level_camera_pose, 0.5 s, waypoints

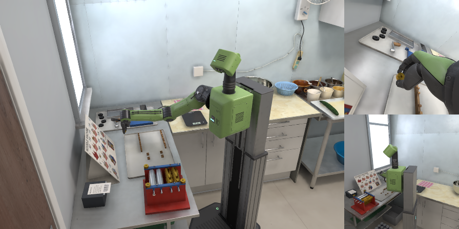R -375 1060 1676, -12 99 5, -5 -6 100, 18, tips 15 30 124, 24 62 125, 6 63 125, -10 43 56. Base. Camera 1973, -2 49 87, 100 3 0
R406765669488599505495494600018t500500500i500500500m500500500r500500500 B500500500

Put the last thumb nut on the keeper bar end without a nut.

R398761660461592505436469571003t501510498i498496499m500496498
